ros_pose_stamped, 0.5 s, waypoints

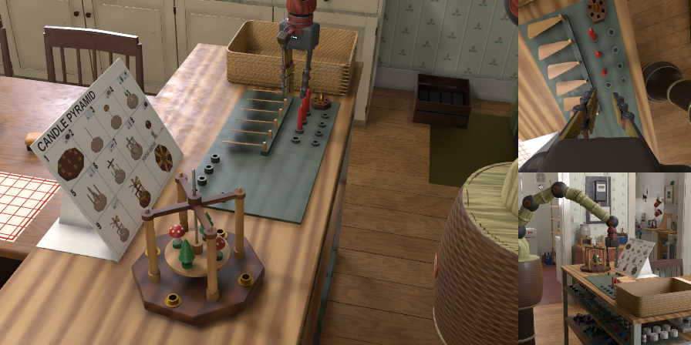R 589 -408 161, 0 1 -100, -96 28 0, 30. Base. Camera 365 1044 907, 18 -80 -57, -97 -23 2
pose: {position: {x: 0.5894, y: -0.4077, z: 0.1615}, orientation: {x: -0.600, y: 0.800, z: 0.004, w: 0.006}}
gripper: {position: 0.0304}
base: {forward: 0.0000, left: 0.0000, turn_left: 0.000}

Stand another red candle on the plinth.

pose: {position: {x: 0.5755, y: -0.4489, z: 0.1171}, orientation: {x: -0.596, y: 0.803, z: 0.003, w: 0.002}}
base: {forward: -0.0001, left: -0.0001, turn_left: 0.000}
